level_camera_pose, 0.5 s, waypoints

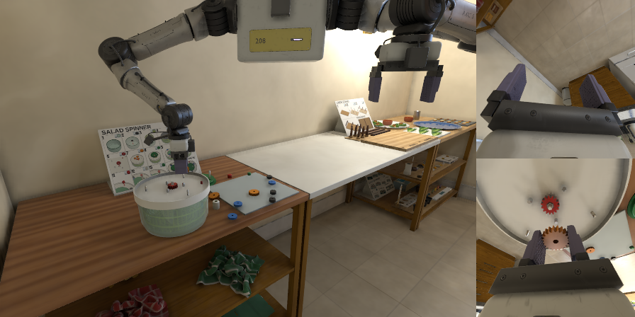R -193 300 797, -1 100 0, -15 0 99, 40. L 347 53 559, 0 100 0, 98 0 -18, 94. Base. Camera 498, 0 32 95, 100 1 0
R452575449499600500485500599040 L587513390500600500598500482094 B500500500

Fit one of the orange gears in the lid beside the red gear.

R452579449500600500484500599000
